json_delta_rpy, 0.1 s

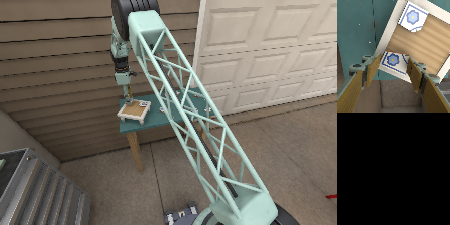R 960 267 129, 0 0 -100, -99 17 0, 64. Camera 60 189 800, 70 -18 -69, -26 -97 0

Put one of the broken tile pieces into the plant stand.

{"arm": {"position": {"x": 0.1, "y": 0.0, "z": -1.1}, "grip": 0.30}}
